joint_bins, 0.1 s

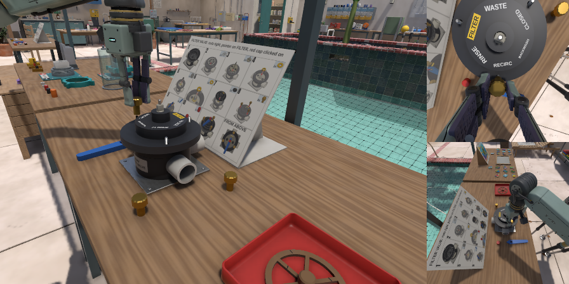R joints -75 116 63 108 56 104 -156, 605 78 161, 0 0 -100, -93 -37 0, 25. Torso joints 569. Camera 395 -466 331, 56 69 -45, 79 -62 3

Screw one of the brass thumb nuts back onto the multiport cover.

128 127 129 129 129 127 128 42 128
